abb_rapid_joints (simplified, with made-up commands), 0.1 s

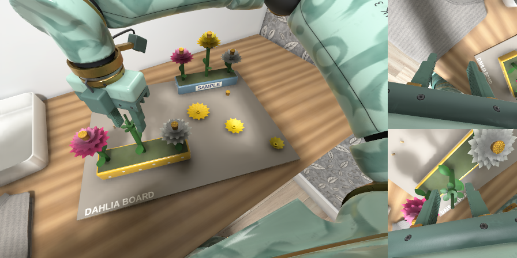R joints 123 12 -94 101 -105 104 -86, 444 10 956, -1 0 -100, -63 -78 1, 43. L joints 143 82 -93 132 -119 144 -143, 340 343 1031, 0 0 -100, 61 -79 0, 52. Torso joints 204. Base. Head -24 54. Camera 195 -30 1226, 54 -24 -81, -41 -91 0
T_ROB_R: MoveAbsJ [122.8,11.8,-94.5,101.0,-104.8,104.0,-86.0], v10, fine, tool0;
T_ROB_R: g_MoveTo 43.1;
T_ROB_L: MoveAbsJ [142.7,81.9,-93.5,132.5,-118.6,143.7,-143.4], v10, fine, tool0;
T_ROB_L: g_MoveTo 51.9;
Set_torso [203.6];
Set_base [0.0,0.0,0.0];
Set_head [-24.0,54.0];

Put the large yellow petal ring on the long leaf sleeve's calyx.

T_ROB_R: MoveAbsJ [123.1,11.8,-94.3,100.9,-104.6,104.2,-86.1], v20, fine, tool0;
T_ROB_R: g_MoveTo 49.1;
Set_base [0.1,0.1,0.0];
Set_head [-23.8,53.9];
